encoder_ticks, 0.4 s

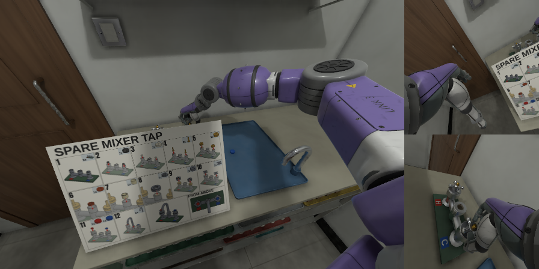R joints 121 44 -111 81 93 -38 7, 632 -186 104, 0 0 -100, 86 51 0, 17, tips 17 25 106, 17 69 108, 6 44 74, -10 40 66. L joints 101 79 -39 131 84 -96 47, 401 291 319, 0 0 -100, -100 0 0, 96, tips 15 12 123, 21 -106 124, 4 -106 125, -13 -107 122. Torso joints 443. Base. Head -24 41. Camera 158 -34 486, 69 -31 -66, -41 -91 0
3421,2544,787,2964,3104,1621,2130,17,17,25,106,17,69,108,6,44,74,-10,40,66,3196,2952,1605,3534,3008,959,2583,96,15,12,123,21,-106,124,4,-106,125,-13,-107,122,443,0,0,2048,1773,2514

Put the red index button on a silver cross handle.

3457,2579,794,3002,3092,1584,2162,17,16,25,106,17,69,108,6,44,74,-10,40,66,3196,2952,1605,3534,3008,958,2584,96,15,12,123,21,-106,124,4,-106,125,-13,-107,122,443,0,0,2048,1773,2514
